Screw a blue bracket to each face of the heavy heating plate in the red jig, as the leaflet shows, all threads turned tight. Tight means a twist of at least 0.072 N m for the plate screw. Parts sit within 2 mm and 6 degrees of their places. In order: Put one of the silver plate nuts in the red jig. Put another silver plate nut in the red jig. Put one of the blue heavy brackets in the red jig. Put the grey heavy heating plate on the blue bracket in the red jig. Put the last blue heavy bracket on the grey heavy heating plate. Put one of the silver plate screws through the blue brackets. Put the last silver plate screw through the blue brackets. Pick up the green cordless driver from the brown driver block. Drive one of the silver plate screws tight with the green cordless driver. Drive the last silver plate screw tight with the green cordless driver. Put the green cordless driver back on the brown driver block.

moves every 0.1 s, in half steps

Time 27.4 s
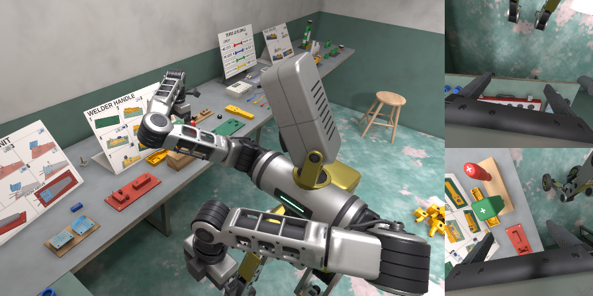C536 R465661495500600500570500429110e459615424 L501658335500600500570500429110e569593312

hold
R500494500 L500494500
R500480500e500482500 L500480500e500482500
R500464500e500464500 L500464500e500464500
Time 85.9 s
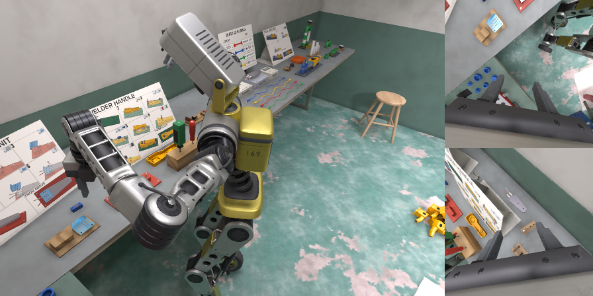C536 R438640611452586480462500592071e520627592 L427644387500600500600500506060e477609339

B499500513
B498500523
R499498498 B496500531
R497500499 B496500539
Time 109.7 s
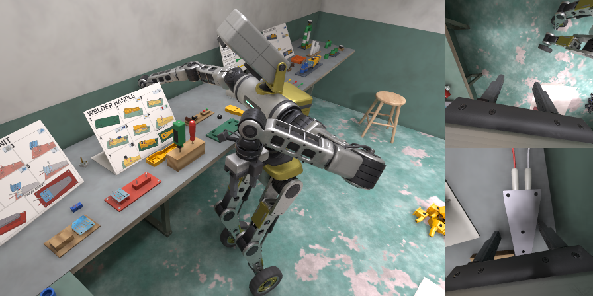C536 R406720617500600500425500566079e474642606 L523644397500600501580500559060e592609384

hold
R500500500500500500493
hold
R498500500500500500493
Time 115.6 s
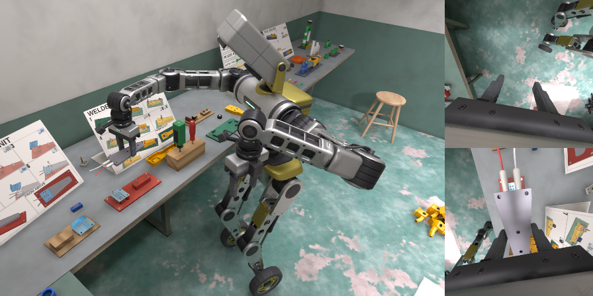C536 R421676470500600502414499550050e453625534 L523644397500600501580500559060e591609384

R516610499
R518606504
R514596503
R510582502
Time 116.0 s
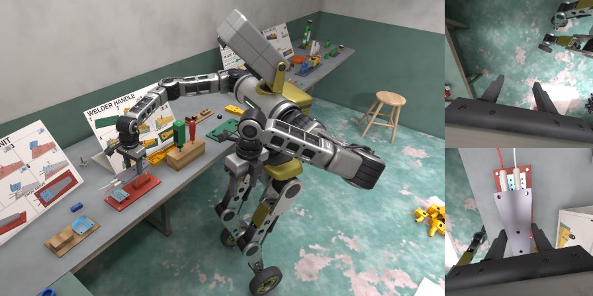C536 R424698471500600501414499550050e452636536 L523644397500600501580500559060e591609384

R504562499
R502544500
R500522500
R500506500
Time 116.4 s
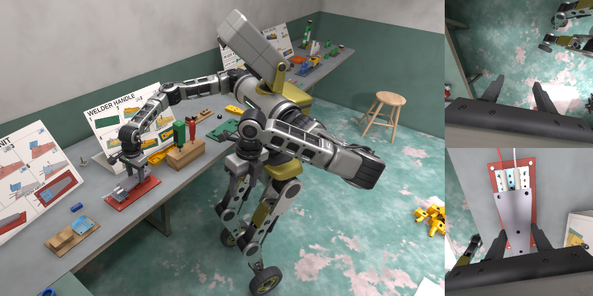C536 R424707471500600501414499550050e453641536 L523644397500600501580499559060e591609384

R500498500
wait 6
R500500502
R500504502498502498500
R500508500
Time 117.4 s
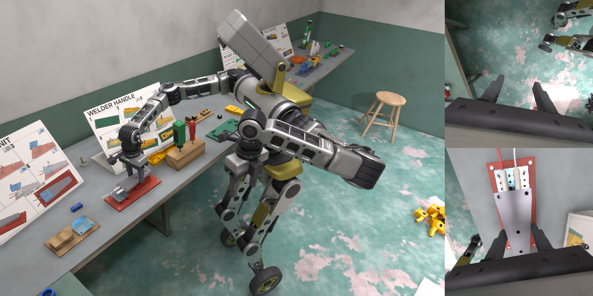C536 R424707471500600501414500551050e453641536 L523644397500600501580500559060e591609384

R500508500500500500500
R500508500
R500510500
R500514500
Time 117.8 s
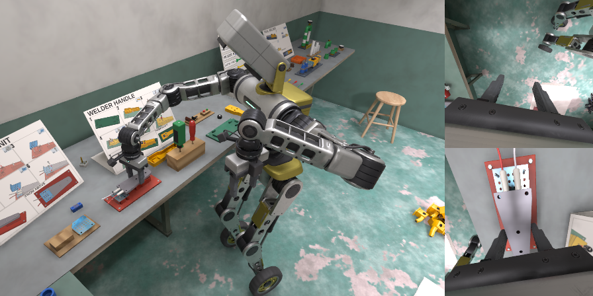C536 R424709471501600501414500551050e453642535 L523644397500600501580500559060e591609384

R500516500
R500512500
R500508500
hold
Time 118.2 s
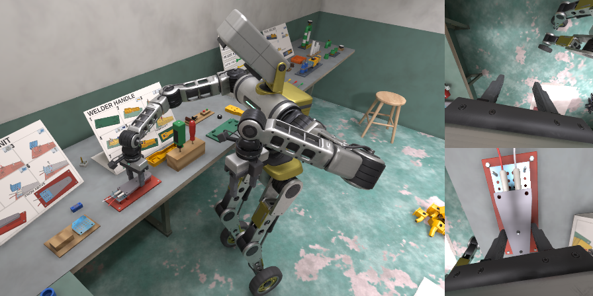C536 R424712471500600501414500551050e454644535 L523644397500600501580499559060e591609384

hold
hold
R500502500500500500512
hold
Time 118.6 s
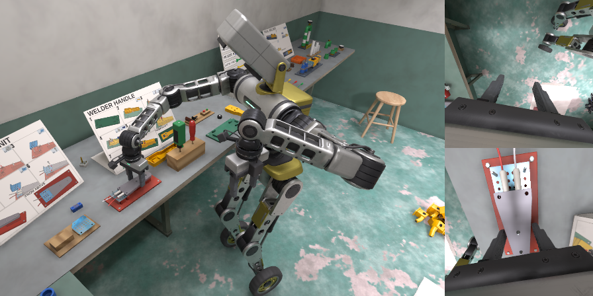C536 R424712471500600501414500551062e454644535 L523644397500600501580500559060e591609384

hold
hold
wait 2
R502474502
R503448507500502500500
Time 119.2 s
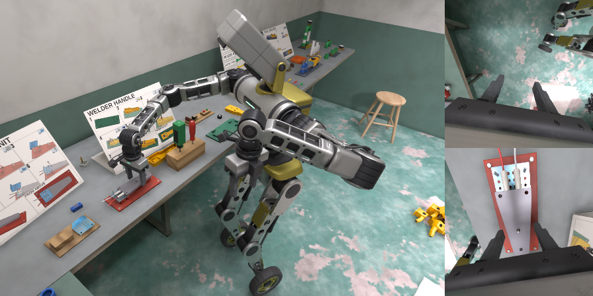C536 R424709471500600501414500551062e454643536 L523644397500600501580499559060e591609384

R508428528500510500500
R518422551500518500500
R522424570500524500500
R524428577500528498500
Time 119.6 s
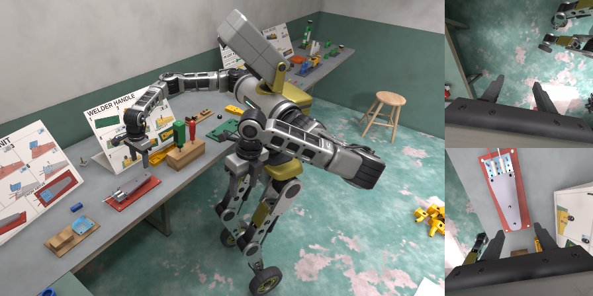C536 R428693483500600500422499563062e451635549 L523644397500600501580499559060e591609384

R526432579500528498500
R527434582500528498500
R529436584500530498500
R527436584500530498500e517468581 Le500500500
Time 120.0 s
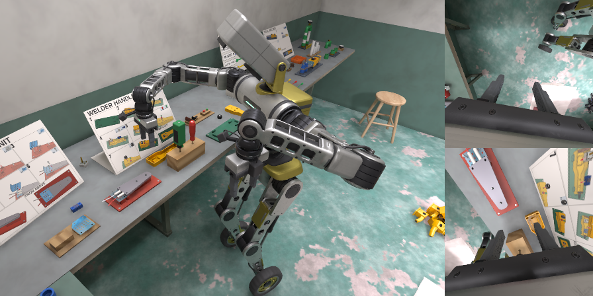C536 R434678501500600500437500578062e452629568 L523644397500600501580499559060e591609384

R527434582500528498500
R527434582500528500500
R527434584502528500500
R527436584502528498500
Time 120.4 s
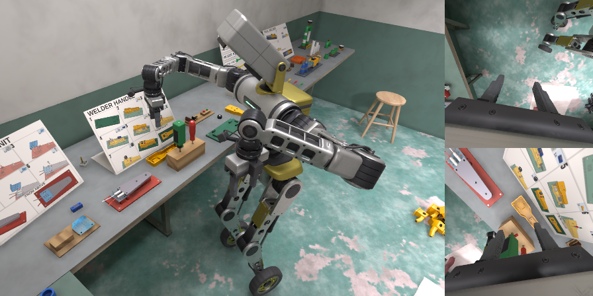C536 R440664518499600500455500589062e458624585 L523644397500600501580499559060e591609384

R527434582500530498500
R527434582500530498500
R525436581500528498500
R524440577500526500500
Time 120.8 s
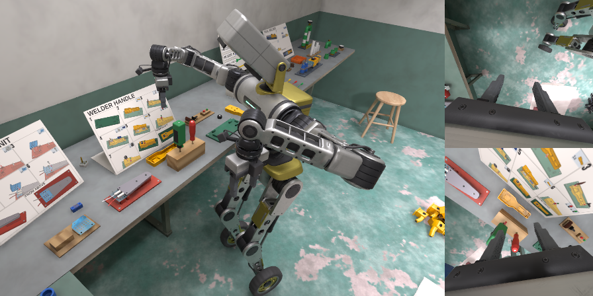C536 R445650536500600499475501597062e466621598 L523644397500600501580499559060e591609384

R520452560500522500500
R513466542500514498500
R507484522502508498500
hold
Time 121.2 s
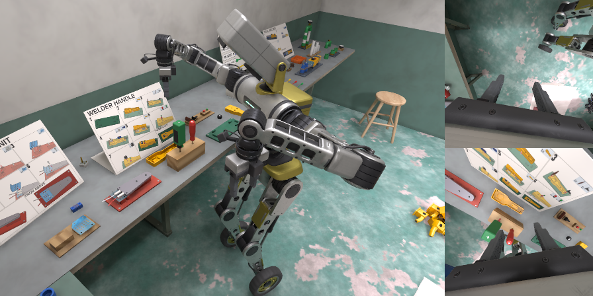C536 R448644543500600500484500599062e471621604 L523644397500600501580499559060e591609384

R500500500
hold
B500500501
B500500508
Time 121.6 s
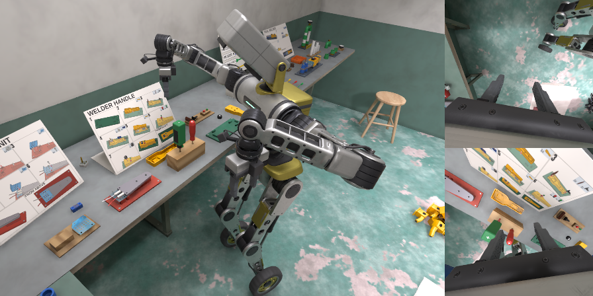C536 R448644543500600500484500599062e471621604 L524644397500600501580500560060e592609384

B500500522
R500498498 B500500538
L502500499 B500500551
R501500498500498500500 B500500561
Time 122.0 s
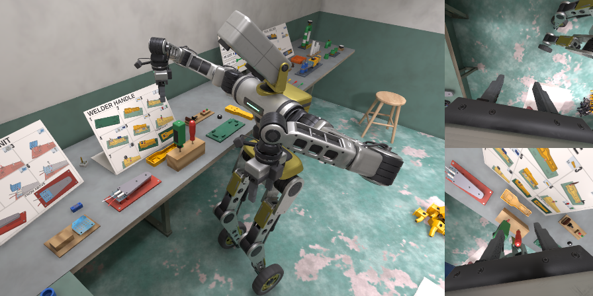C536 R444644529500600500472500596062e462621594 L538644393500600501572499569060e604609387

R501500498 L503500499 B500500568
B500500571
B500500569
B500500563
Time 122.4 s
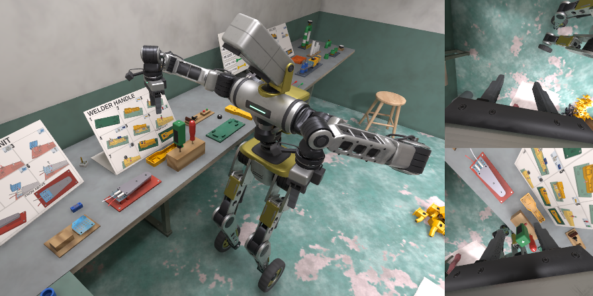C536 R443644504500600500452500587062e446621571 L563644390500600501556500583060e629610399

B500500554
B500500543
L497500500 B500500528
R499500502 B500500512
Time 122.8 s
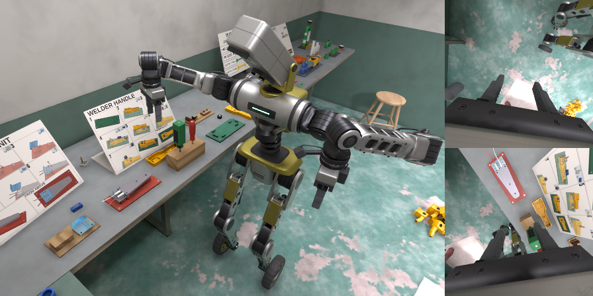C536 R445644490500600500442500581062e439621555 L576644391500600501547500588060e643610409

R498502503 L497500500 B506500502
B517500500
B530500502
B542500503
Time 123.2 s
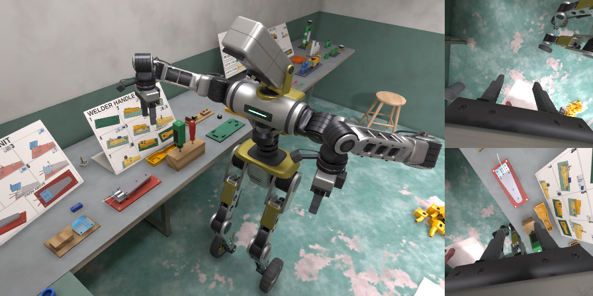C536 R439644483500600500442500581062e435621550 L571644384500600500546500589060e639609404

B551500503
R498500499 B558500504
B562500504
B563500504
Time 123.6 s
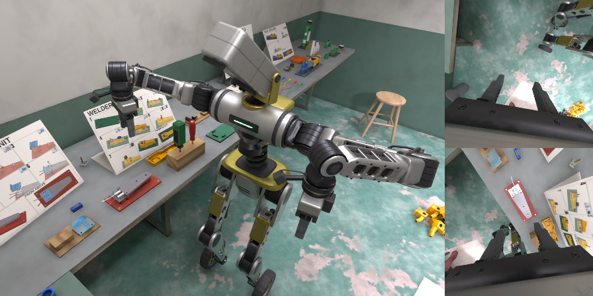C536 R424644461500600500441500581062e420621529 L557644364500600501545500589060e626609386

B561501504
B557501504
R502500501500502500500 B550500503
R502500501 B540500502
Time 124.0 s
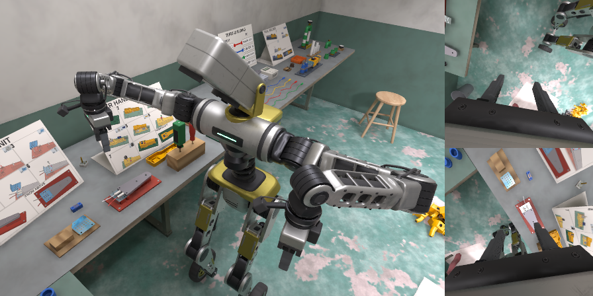C536 R410644440500600500441500580062e405621507 L544644344500600501544499590060e612609366

B528500502
B515500501
B504500498
B499500492
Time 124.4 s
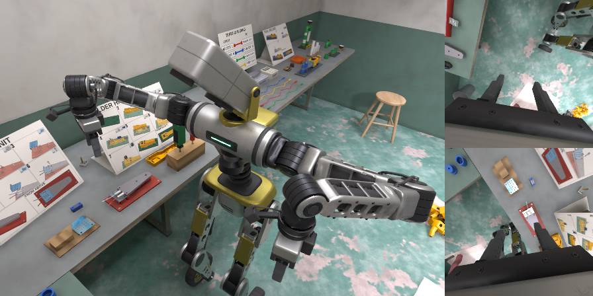C536 R407644436500600500441500581062e400621500 L541644340500600501545499590060e608609360

B499500483
B500500472
L496500499 B501500462
R499500502 B501500454
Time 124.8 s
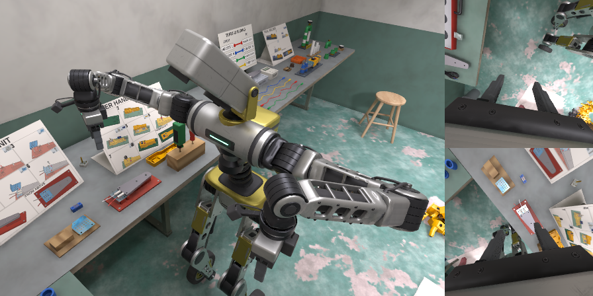C536 R406644447500600500449500586062e404621510 L530644339500600501553500585060e600609354

B501500447
R499500502 B500500439
B500500433
R501500503 B500500428
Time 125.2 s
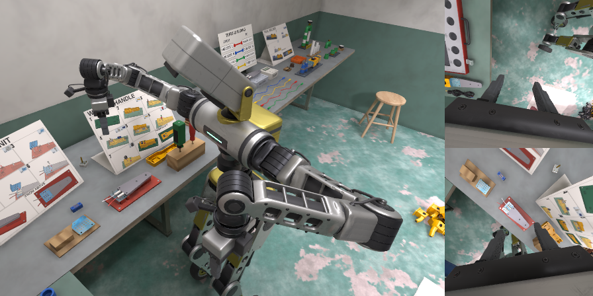C536 R406644470500600500466500594062e415621531 L507644340500600501568499574060e580609342

B500500424
L498500499 B500500421
B500500420
B500500419
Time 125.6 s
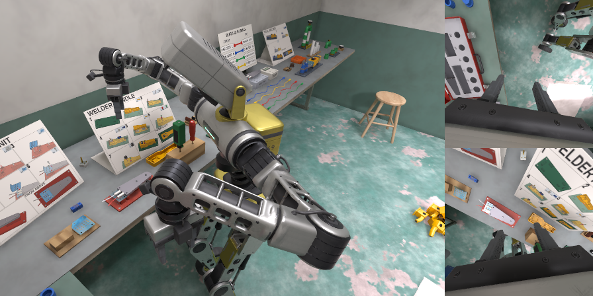C536 R412644498500600500489500599062e436621554 L480644347500600501583499555060e551609332

B500500420
B500500423
B500500426
B500500431
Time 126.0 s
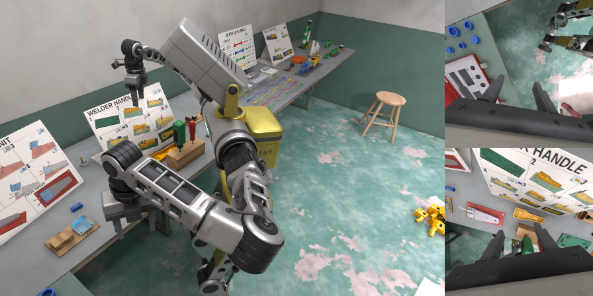C536 R425644522500600500512500599062e461621572 L456644360501600500594499535060e521609329

B500500437
L502500500 B500500443
B500500450
B500500459
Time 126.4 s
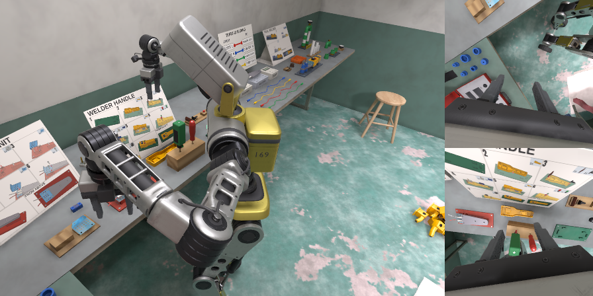C536 R437644538500600500528500596062e482621582 L441644373501600500598499519060e498609331

R500500498 B500500469
B500500478
R498500499 L501500498 B500500488
R498500499
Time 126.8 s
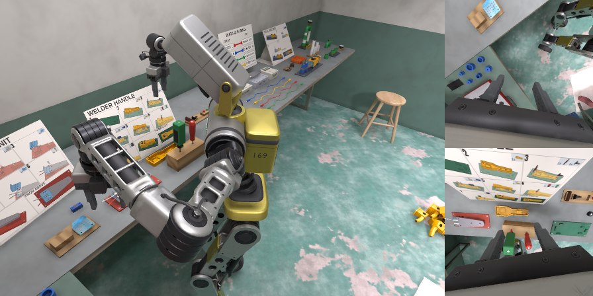C536 R441644543500600500534500594062e491621584 L436644378501600500599499513060e489609333

hold
hold
hold
L485516513500506500495
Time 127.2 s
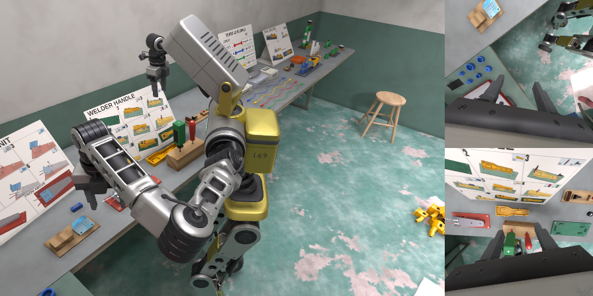C536 R441644542500600500534500594062e490621584 L436644378500600501599500513060e490609333

L468534526500512500500
L451552540500518500495
L441562549500524500500
L439566554500526500495
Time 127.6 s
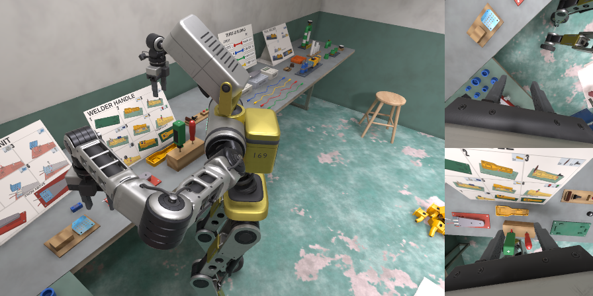C536 R441644542500600500534500594062e490621584 L425656387501600500600499498046e480606338

L435568555501526502500
L435568555501524502495e430494546
L434568553501524502500e430500552
L434568553501526502495e431510554
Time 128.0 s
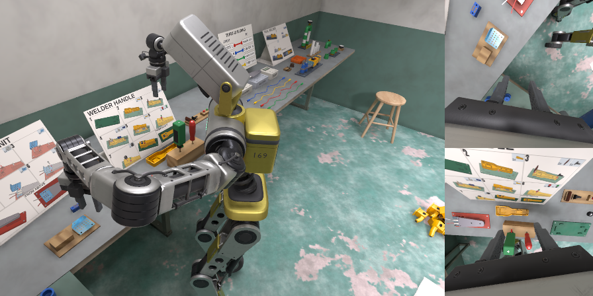C536 R441644542500600500534500594062e490621584 L411671398501600500598499479036e465605348

L435568555501526502500e432520558
L435568555501526502495e435526561
L435568555501526502500e440532564
L435568555501526502500e443536569
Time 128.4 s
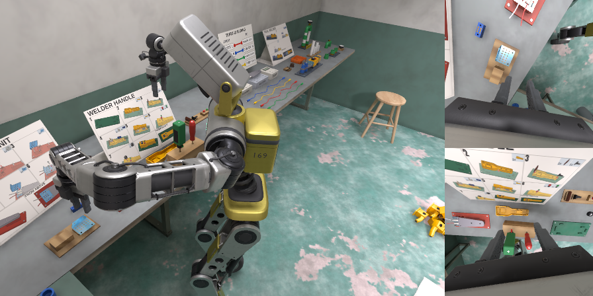C536 R441644542500600500534500594062e490621584 L397686410501600500592499461031e450611361

L436570552501524502500
L440572549501522502500
L447572545501520502500
L464562532501516502500
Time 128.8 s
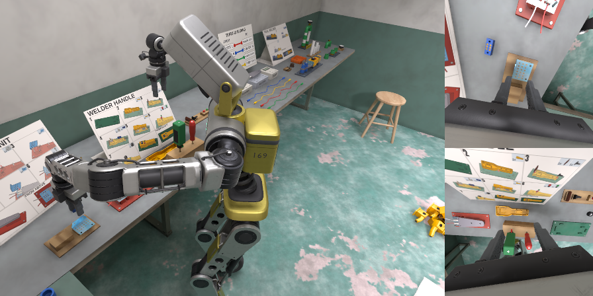C536 R441644542500600500534500594062e490621584 L386701420501600500585499447031e440621377

L480548516
L491526505501502502500
hold
hold
L500498500500500500500
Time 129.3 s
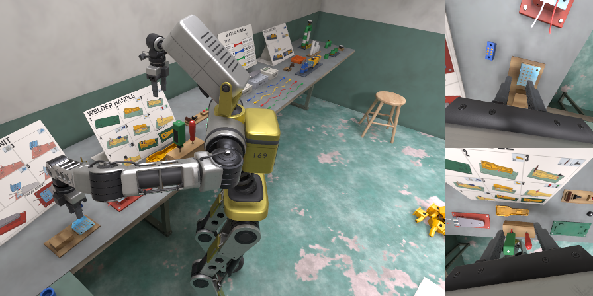C536 R441644542500600500534500594062e490621584 L384706421500600500583500445031e438626381

L500502500500500500495
L498514501
L498528499
L499530498500502500495
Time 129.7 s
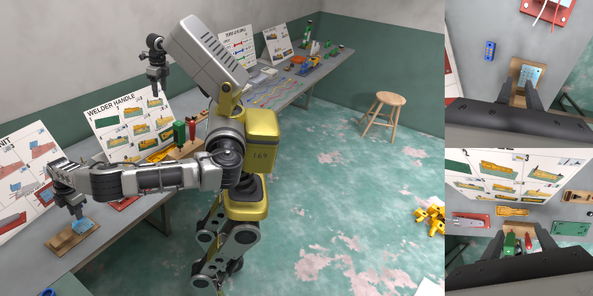C536 R441644542500600500534500594062e490621584 L384709421500600500583500445026e438628382

L500526500
L500522500500500500495
L500518500
L500514500
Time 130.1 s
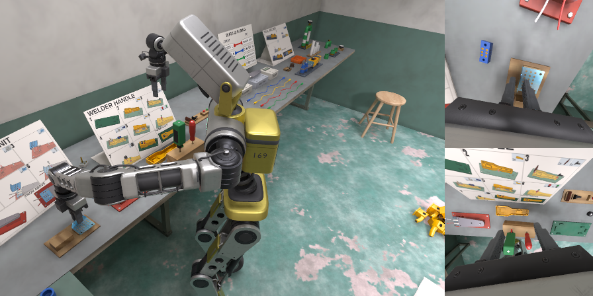C536 R441644542500600500534500594062e490621584 L383714421500600500583500444016e438631383

L500512500
hold
hold
L500498500500500500495
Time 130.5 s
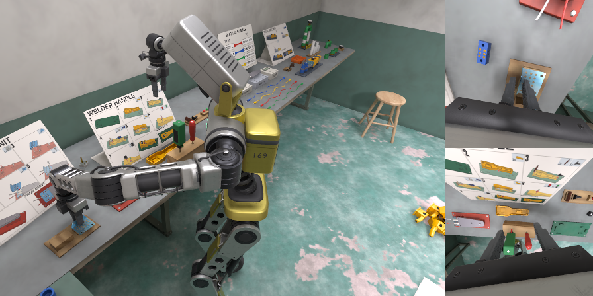C536 R441644542500600500534500594062e490621584 L384715421500600500583500444016e438632383

hold
L500500500500500500497
hold
L500500500500500500497
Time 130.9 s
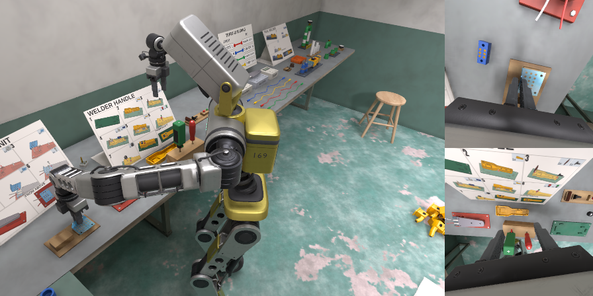C536 R441644542500600500534500594062e490621584 L384715421500600500583500444006e438632383

hold
hold
hold
L500476500
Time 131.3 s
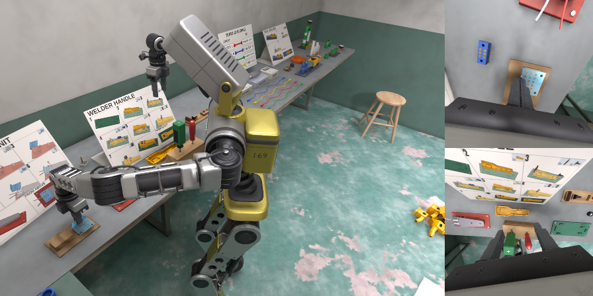C536 R441644542500600500534500594062e490621584 L384715421500600500583500444000e438632383

L501448502500498500500
L506422507500490500500
L512412513500478500500
L522424525500460500500e507446494
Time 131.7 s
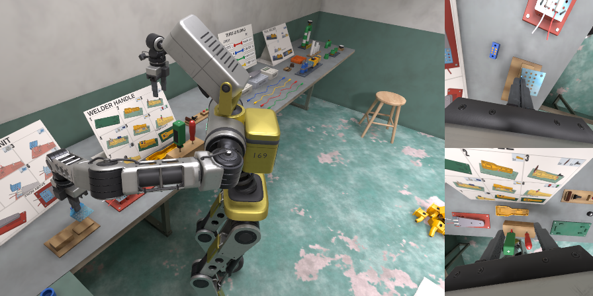C536 R441644542500600500534500594062e490621584 L385698423500600500589500455000e439623380

L529450535500446500500e505456503
L535478540499438498500e502468512
L535494542501434498500e500480513
L535500542502434499500
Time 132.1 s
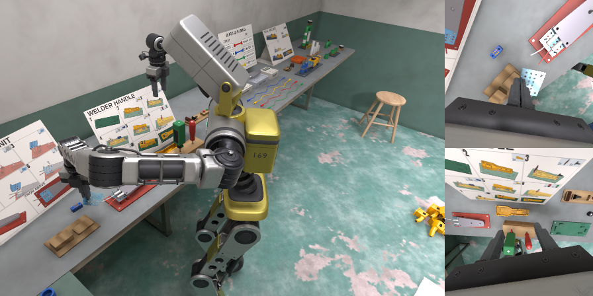C536 R441644542500600500534500594062e490621584 L393694432500600500600500500000e439616382

L535500542500436500500
L535500542500436500500
L535500542500434500500
L535502540500434500500
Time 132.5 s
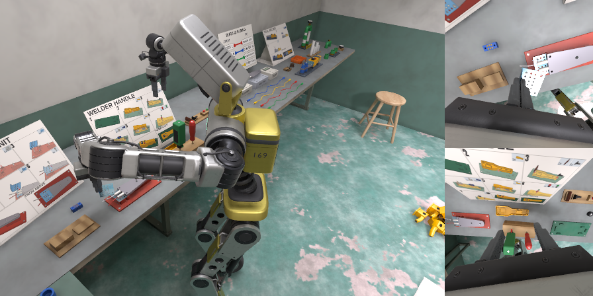C536 R441644542500600500534500594062e490621584 L401694441500600500589500546000e439612385

L535506540500436500500
L532524538500440500500
L527544534500448500500e493506533
L518552520499468498500e493514527
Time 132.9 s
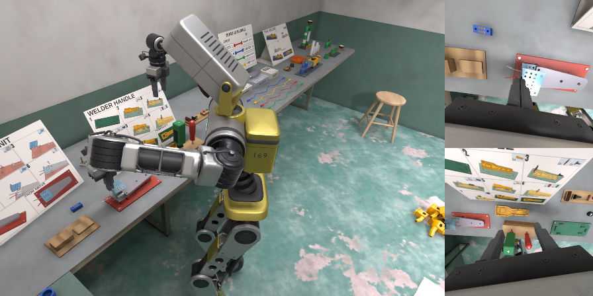C536 R441644542500600500534500594062e490621584 L407700448500600500563500578000e438612392

L507544508502488499500
L501526502
L500508500500500500500
hold
